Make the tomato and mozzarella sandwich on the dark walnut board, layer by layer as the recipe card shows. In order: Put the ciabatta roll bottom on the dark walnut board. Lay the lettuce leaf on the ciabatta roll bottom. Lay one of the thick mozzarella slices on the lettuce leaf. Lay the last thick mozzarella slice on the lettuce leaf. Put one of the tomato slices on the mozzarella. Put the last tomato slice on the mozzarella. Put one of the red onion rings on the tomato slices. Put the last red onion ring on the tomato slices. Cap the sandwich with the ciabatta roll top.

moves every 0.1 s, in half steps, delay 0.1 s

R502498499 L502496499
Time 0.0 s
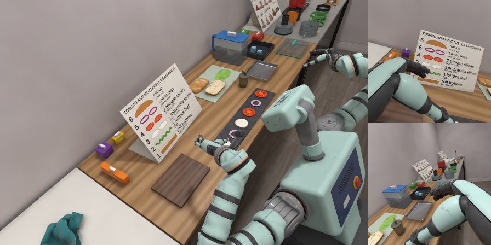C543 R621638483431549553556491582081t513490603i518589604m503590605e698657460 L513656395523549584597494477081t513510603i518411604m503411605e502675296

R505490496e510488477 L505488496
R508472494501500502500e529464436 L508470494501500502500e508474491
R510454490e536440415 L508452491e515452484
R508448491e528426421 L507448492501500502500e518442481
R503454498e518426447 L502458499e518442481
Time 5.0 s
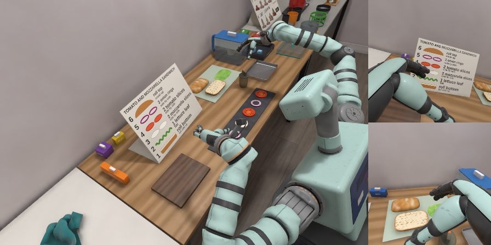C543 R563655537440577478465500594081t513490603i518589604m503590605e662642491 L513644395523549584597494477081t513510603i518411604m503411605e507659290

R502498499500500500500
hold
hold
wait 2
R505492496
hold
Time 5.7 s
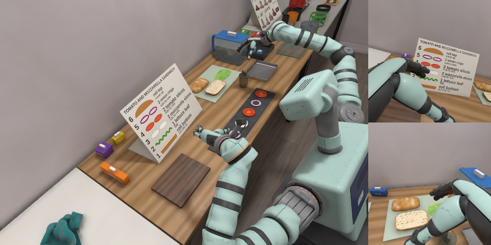C543 R563655537440577478465500594081t513490603i518589604m503590605e662642491 L513644395523549584597494477081t513510603i518411604m503411605e507659290

hold
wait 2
Rt500496499i500505498m500502499
Rt500489494i500512493m500509495
Rt499484490i500515490m500513492
Rt499484488i500515489m500514490
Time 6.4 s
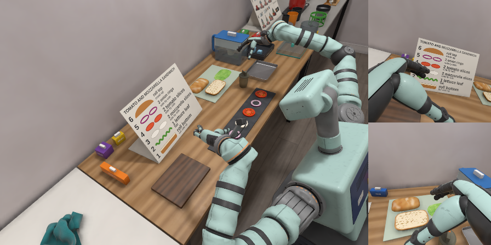C543 R564655537440577478465500594081t513485602i518594602m503592604e662642491 L513644395523549584597494477081t513510603i518411604m503411605e507659290

Rt499489491i500512490m500514490
Ri500507493m500509493
Rt501497497i500503497
hold
B501498502
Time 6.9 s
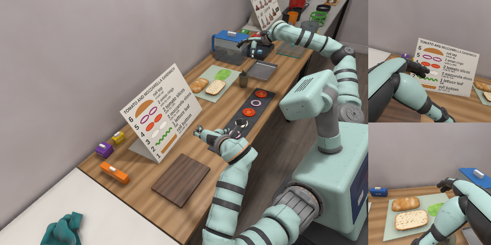C543 R564655537440577478465500594081t512469590i518610590m503610591e662642491 L513644395523549584597494477081t513510603i518411604m503411605e507659290

B505489513
B512476528
B516467538
B516467537
B512475528
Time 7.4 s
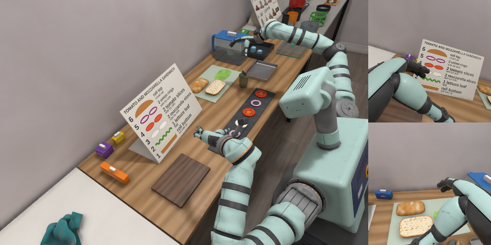C543 R553654541442577473458500591081t513469589i518610590m503611591e655642503 L513644395517549586599494484081t513510603i518411604m503411605e515658291

hold
hold
hold
hold
hold
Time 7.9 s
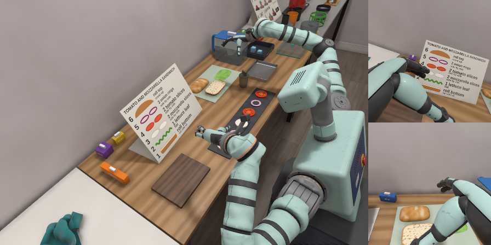C543 R546654543443577471454499589081t513469589i518610590m503611591e650642510 L513644395512548587599494489081t513510603i518411604m503411605e520659292

hold
hold
hold
hold
hold
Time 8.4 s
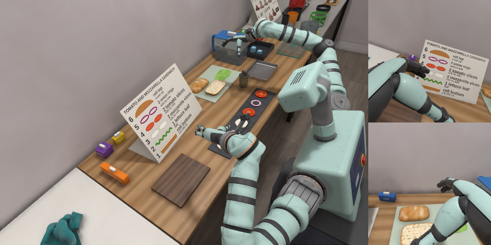C543 R546655544443577470454500589081t513469589i518610590m503611591e650642510 L513644397512549586599494489081t513510603i518411604m503411605e521659292

R498514504502498499500t500503503i500496503m500496503
R493530508505494496500t500509507i500491507m500491507
R488550511508488494500t500511509i500488509m500488509
R485566516510482490500t500510507i500494504m500495504
R482576519513476488500t500506504i500495503m500495503
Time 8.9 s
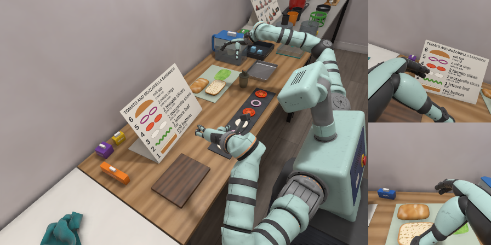C543 R545661546446579470450498586081t513475595i518603596m503603597e648644511 L513644396512549586599494489081t513510603i518411604m503411605e521659292

R480578520516474488500i500496502m500498501
R479578518518474487500t500494496i500499501
R480578517516474485500t500498499i500499501m500499501
R480578517516474485500t500501501m500499501e446530508
R482580519515474486500t500503502e444530505
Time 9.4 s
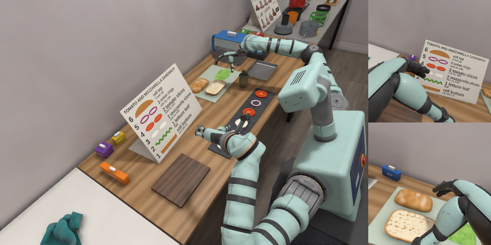C543 R539684551465589471430495571081t513478597i518598599m503599600e638651514 L513644396512549586599494489081t513510603i518411604m503411605e521659292

R482576519514478489500t500505503i500497502m500497501e446538505
R484570515513482490500t500514505i500489504m500493502
R488554511510486493500t500501500i500499500m500499500
R492534509506492495500t500497498i500503498m500502499
R497516502m500504499
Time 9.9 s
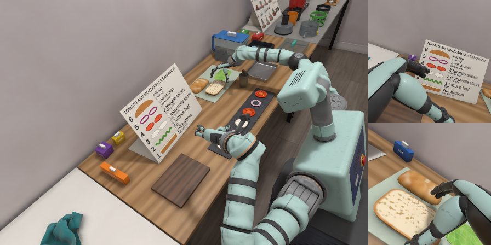C543 R535705556480595476416496555081t513488602i518591602m503594602e626660515 L513644397512549586599494489081t513510603i518411604m503411605e520659292

hold
hold
hold
R497506492
R492514486
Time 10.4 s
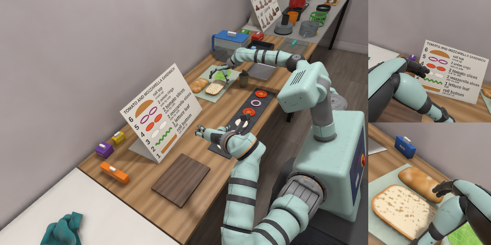C543 R534707557481595477416496554081t513482599i518597599m503598601e625662515 L513644396512549586599494489081t513510603i518411604m503411605e520659292

R491520484501504502500
R491522484
R492522483500504500500
R494518485
R496508491
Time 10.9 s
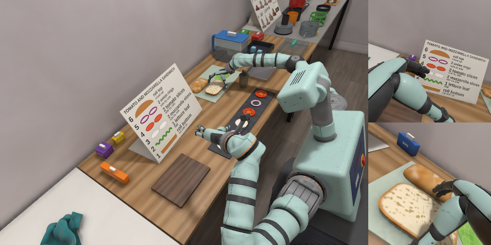C543 R531713553480595478417496556081t513482599i518597599m503598601e624663515 L513644396512549586599494489081t513510603i518411604m503411605e520659292

hold
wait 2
R503498498
R502500499
R502502499
R502504499
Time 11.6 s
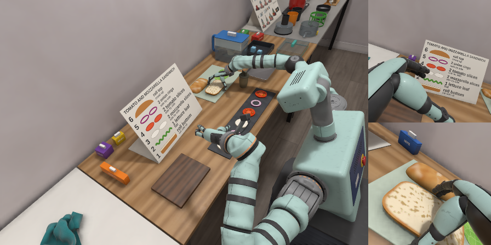C543 R531715553480595478418496556081t513482599i518597599m503598601e624663515 L513644396512549586599494489081t513510603i518411604m503411605e520659292

R502504499
R502502499
R503502498
R503504498
R502504499
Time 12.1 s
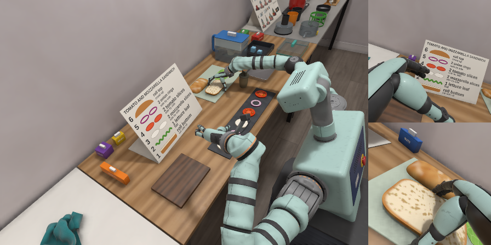C543 R531717553480595478418496556081t513482599i518597599m503598601e624664515 L513644396512549586599494489081t513510603i518411604m503411605e520659292

R500502497
R502502496
R503504498
R502506499
R502496499
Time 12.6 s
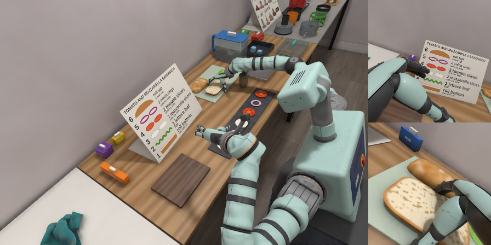C543 R531719553480595478418495556081t513482599i518597599m504598600e624665516 L513644396512549587599494489081t513510603i518411604m503411605e520659292

R502496499
hold
hold
hold
hold
R502492499t500501501m500497502
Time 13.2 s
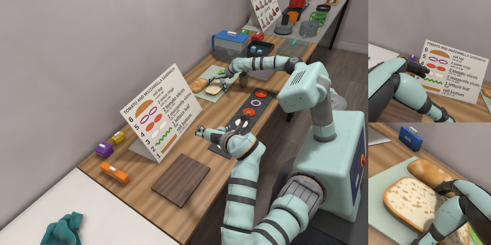C543 R531718553480595478418495556081t513481599i518597599m504598601e624665516 L513644396512549586599494489081t513510603i518411604m503411605e520659292

R500486497502502499500t500507504i500495504m500492505
Rt500511505i500491505m500488504
R503492498500500500500i500488505m500487502
Rt500510503i500486503m500488501
Rt500507501m500488500
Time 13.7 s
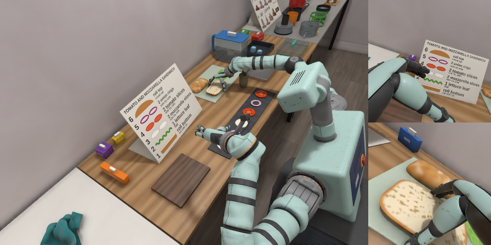C543 R531717553480596479418496557081t513490603i518589604m504587605e624664515 L513644396512549586599494489081t513510603i518411604m503411605e520659292

Rt500506501i500493501m500494501
Ri500494500m500495500
Rt500506500i500495500m500496500
Ri500495500
Rt500505500
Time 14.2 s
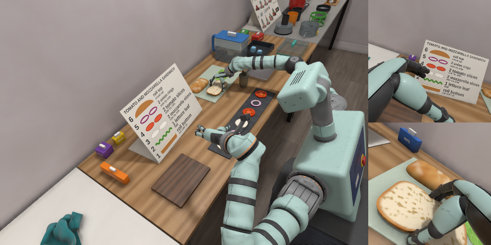C543 R531717553480596479418496557066t513498604i518577605m504576605e624664515 L513644396512549586599494489081t513510603i518411604m503411605e520659292

Rt500502500i500499500m500499500
Rt500504501i500498500m500498500
hold
Ri500497500
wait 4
R500480497
R500462497
R502450499
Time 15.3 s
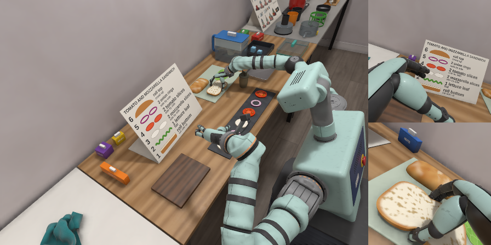C543 R531716553480596479418496557061t513501605i518574605m504575605e624664515 L513644397512549586599494489081t513510603i518411604m503411605e520659292

R502444496
R502444489
R499448478
R495460454
R492470426e509468496
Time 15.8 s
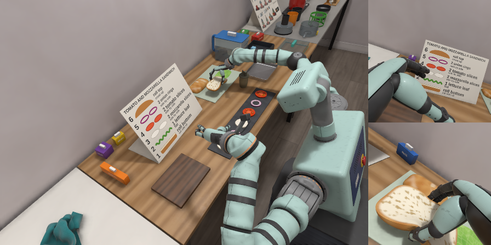C543 R530702550480596479418495557060t513502605i518573605m504575605e625658515 L513644396512549586599494489081t513510603i518411604m503411605e520659292

R489476406e512462493
R488478394
R487480392
R487480392
R488480394497500500500
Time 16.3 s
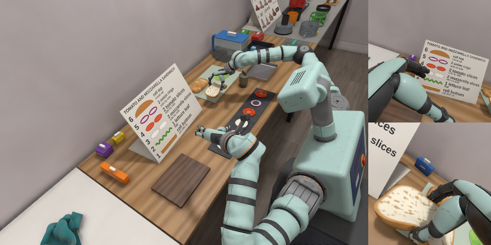C543 R527696526480596479418495557059t513502605i518573605m504575605e629648513 L513644396512549586599494489081t513510603i518411604m503411605e520659292

R488478394
R488480394e470470483
R487480392500502500500
R488478394
R486480395
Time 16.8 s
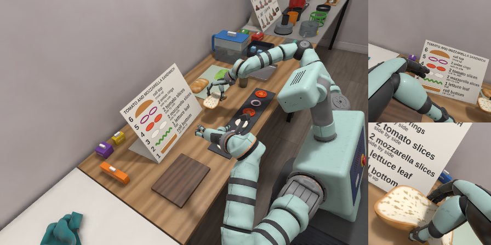C543 R523692496480596479419495558059t513502605i518573605m504575605e624640509 L513644396512549586599494489081t513510603i518411604m503411605e521659292

R486480395
R488480394
R490480400e450468460
R491482412e457468460
R492486433
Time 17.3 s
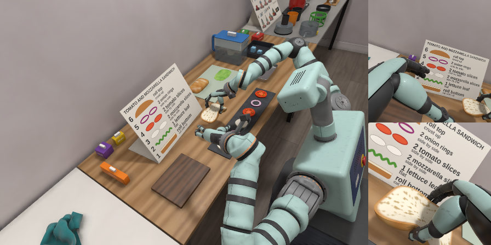C543 R519687468480596479419495558059t513502605i518573605m504575605e612631500 L513644396512549586599494489081t513510603i518411604m503411605e521659292

R496488455498500501500
R500492477
hold
hold
hold
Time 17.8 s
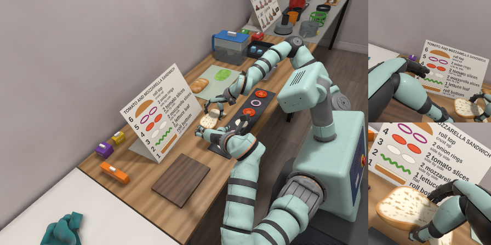C543 R518685457479596479419495558059t513502605i518573605m504575605e606628494 L513644396512549587599494489081t513510603i518411604m503411605e520659292

hold
hold
hold
R502498503
hold
hold
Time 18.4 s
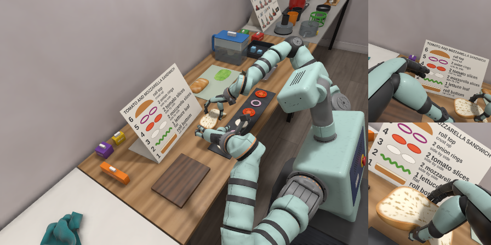C543 R518685457479595479419496558059t513502605i518573605m504575605e606628494 L513644396512549587599494489081t513510603i518411604m503411605e520659292

hold
R494496485
R479496468
R465496454
R458496444
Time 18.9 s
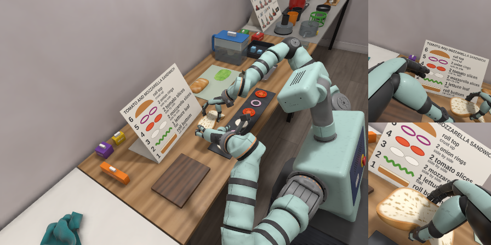C543 R514685453480596479419496558059t513502605i518573605m504575605e603628492 L513644396512549586599494489081t513510603i518411604m503411605e520659292

R464496449
R476496465
R490496483
R499496496
hold
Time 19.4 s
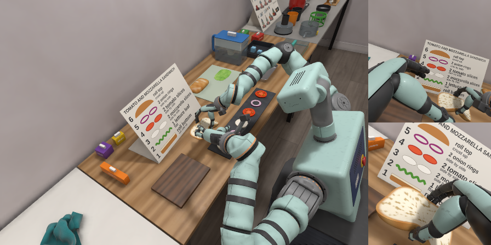C543 R506685443480596479419496558059t513502605i518573605m504575605e593627483 L513644396512549587599494489081t513510603i518411604m503411605e520659292

hold
B500501500
B497507500
B491519500
B485531500
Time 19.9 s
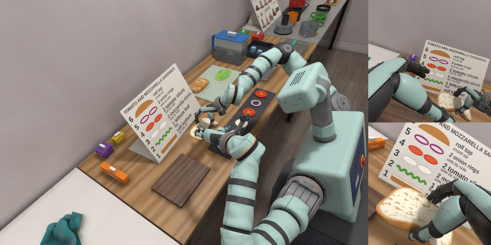C543 R506685442479595478419496558059t513502605i518573605m504575605e593627482 L513644395512549586599494489081t513510603i518411604m503411605e520659291

B480542501
R500494490502502499500 B477549501
B476552500
B476551501
B478547501
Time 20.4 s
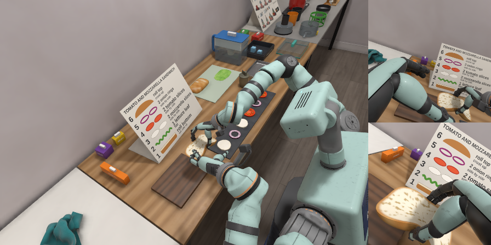C543 R501685413480596479419496559059t513502605i518573605m504575605e588627457 L508644366512548587599494489081t513510603i518411604m503411605e516659266

B482539500
B487528500
B493514501
hold
hold
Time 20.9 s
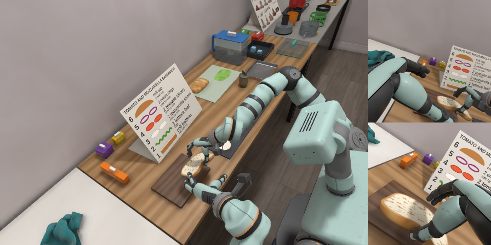C543 R498685396480596479419496559058t513503605i518573605m504574605e584627437 L504644349512548587599494490081t513510603i518411604m503411605e512658246

hold
R501496494t500499499i500501500
Rt500499500i500499500m500499500
Rt500499500
Rt500501500i500499500
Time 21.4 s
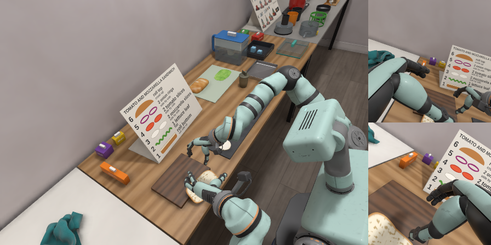C543 R498685396480596479419496559058t513502605i518573605m504574605e584627437 L505644349512548587599494490081t513510603i518411604m503411605e512659246

hold
hold
hold
hold
hold
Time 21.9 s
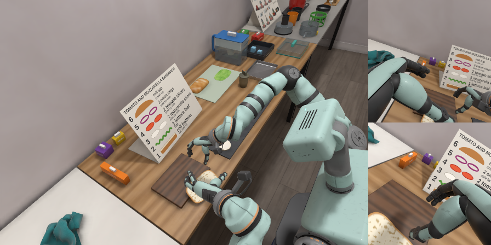C543 R498685397480596479419496559056t513504605i518572605m504573605e584627437 L505644350512549587599494490081t513510603i518411604m503411605e512659246

Rt500501500
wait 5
R490506500
R476516501i500502500m500501500
R460530500
R447540500
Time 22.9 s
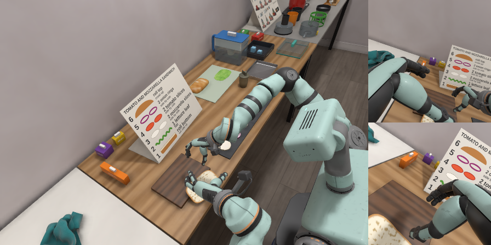C543 R495687397480596479419496559056t513504605i518572605m504573605e582629436 L505644350512549587599494490081t513510603i518411604m503411605e512659246

R440546500
R441548502500498503500
R457546502
R474542502
R487542500
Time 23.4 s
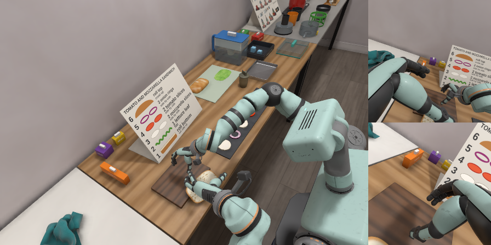C543 R480700397480596478419496558057t513505605i518574605m504574605e570641431 L504644350512549587599494490081t513510603i518411604m503411605e512659246

R497542500
R503536500
R503528500
R503520500e494510495
R503516500e494510495
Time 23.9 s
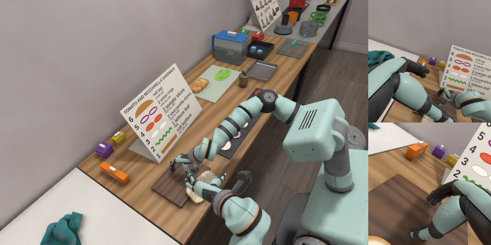C543 R478711397480595478419496558057t513505605i518574605m504574605e567648431 L505644350512549587599494490081t513510603i518411604m503411605e512659246

hold
R503500500
hold
hold
R504484499503494500500
R506472498507488500500
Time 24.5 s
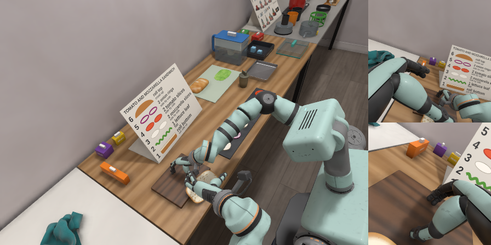C543 R478714397479595478419496558057t513505605i518574605m504574605e567649430 L505644350512549587599494490081t513510603i518411604m503411605e512659246

R508460497510482500500
R508456494514474502500
R513460490516470501500
R518468487516468501500
R522478483516468501500
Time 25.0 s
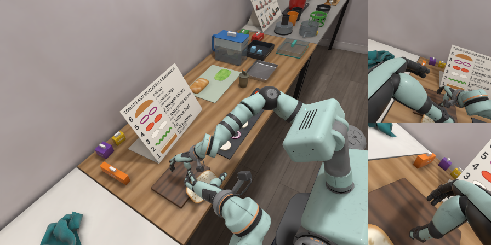C543 R479705396483597485409490540057t513505605i518574605m504574605e569644432 L505644350512549587599494490081t513510603i518411604m503411605e512659246

R528486481516468501500
R532494479516466501500
R535500476516466501500e509492508
R535502476516468501500e508492507
R535500476518468501500
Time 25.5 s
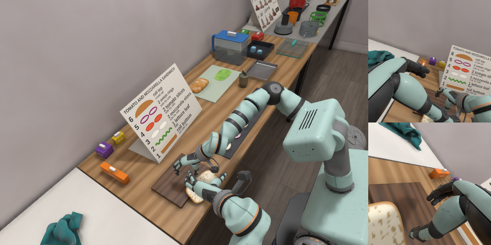C543 R486702390484599495401485508057t513505605i518574605m504574605e573642436 L505644350512549587599494490081t513510603i518411604m503411605e512659246

R535502476517468500500
R535502476516468501500
R535502476516468501500
R535502476517466500500
R536502475517466500500
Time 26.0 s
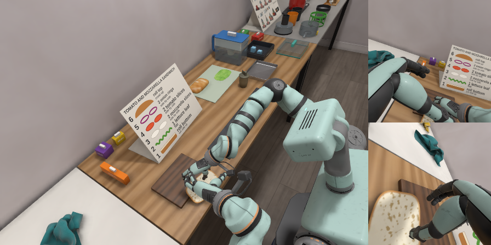C543 R495704384483598507404485475057t513505605i518574605m504574605e575640438 L505644350512549587599494490081t513510603i518411604m503411605e512659246

R536502475516468501500
R538504474516468501500
R541504474516468501500
R542502473516468501500
R541504472516468501500
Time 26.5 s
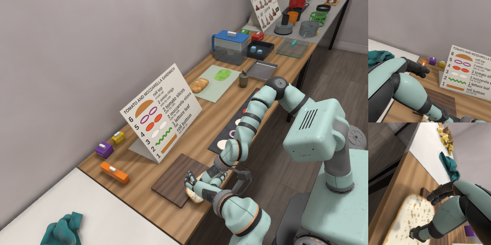C543 R505705378478596516418491444057t513505605i518574605m504574605e577639438 L505644350512549587599494490081t513510603i518411604m503411605e512659246

R536508475514472499500
R530512480512478499500
R520520487507488500500
R514526495e490512497
R507530500500498500500
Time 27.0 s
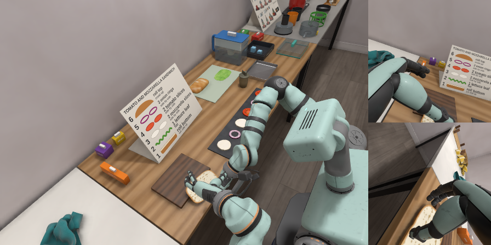C543 R513709372473594523432498426057t513505605i518574605m504574605e576638437 L505644350512549587599494490081t513510603i518411604m503411605e512659246

R503530500
R500530503
R500526503
R501514502
hold
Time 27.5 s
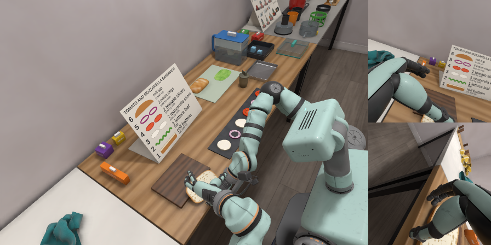C543 R513717372473594522433499426057t513505605i518574605m504574605e573644438 L505644350512549587599494490081t513510603i518411604m503411605e512659246

hold
hold
R496496508
R488496514500498500500
R485496516500496500500
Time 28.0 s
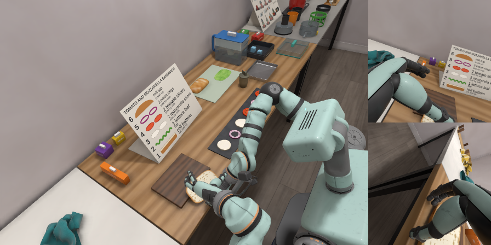C543 R512718373473594522433498426057t513505605i518574605m504574605e573645438 L505644350512549587599494490081t513510603i518411604m503411605e512659246

R485496516499496498500
R485496516499496498500
R485496516500496500500
R483494518500496500500
R485490516500496500500
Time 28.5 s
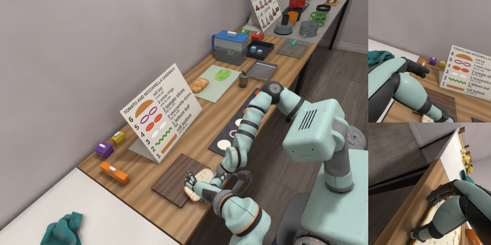C543 R507718378473594521436499423057t513505605i518574605m504574605e574645439 L505644350512549587599494490081t513510603i518411604m503411605e512659246

R486488515498496501500
R485488514500494503500
R485488514501492502500e499494496
R484486515500494500500
R484488512500494500500m499500500
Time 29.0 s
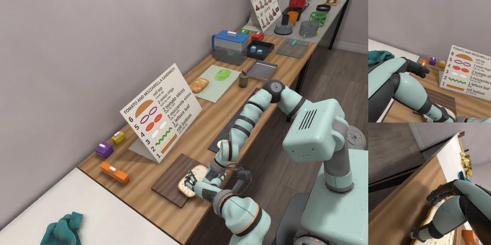C543 R502715381472594519441498419057t513505605i518574605m504574605e575643439 L505644350512549587599494490081t513510603i518411604m503411605e512659246

R484492512500492500500
R484494515500492500500
R485496514498494501500
R493498508498496501500
hold
